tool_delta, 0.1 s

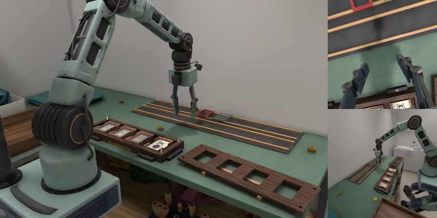R 71 427 1114, 5 100 7, 79 0 -61, 70. Base. Camera 512, -1 35 94, 100 3 0

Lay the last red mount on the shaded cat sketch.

R553496505501505500500
